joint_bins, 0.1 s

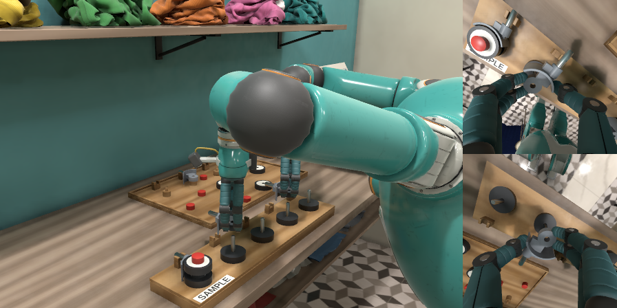R joints 122 28 -68 109 98 -96 -5, 346 77 106, 1 0 -100, -40 92 0, 33, tips 0 -25 145, 12 25 146, -12 25 146. L joints 133 99 -96 133 -74 82 -6, 381 275 104, 0 0 -100, 40 -92 0, 33, tips 0 25 145, 12 -26 147, -12 -25 146. Torso joints 367. Base. Camera 28 938 468, 45 -84 -30, -88 -48 1

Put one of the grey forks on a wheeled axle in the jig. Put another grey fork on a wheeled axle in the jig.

126 128 127 129 126 130 128 37 128 128 128 128 128 128 128 128 128 126 128 127 130 124 126 130 37 128 128 128 128 128 128 128 128 128 128 128 128 128
